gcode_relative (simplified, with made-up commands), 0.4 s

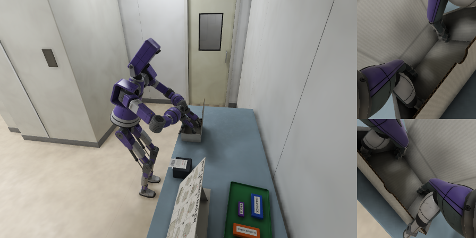R 449 -77 47, -18 -29 -94, 95 18 -24, 96, tips 15 -13 123, 21 106 124, 6 107 125, -6 111 119. L 482 103 18, 4 12 -99, -97 25 -1, 76, tips 19 -2 125, 23 -93 126, 4 -94 125, -12 -95 121. Base. Camera 674 -1299 995, -19 82 -54, 98 20 -4

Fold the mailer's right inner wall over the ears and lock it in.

T1 G91 G1 X0.7 Y-6.7 Z-0.2 A0.3 B0.8 C-1.6 S96.0
T1 M100 (ring) -3.7 -3.8 1.1
T2 G91 G1 X0.1 Y5.4 Z-0.3 A0.0 B0.0 C0.0 S57.7
T2 M100 (thumb) -3.2 3.7 0.4
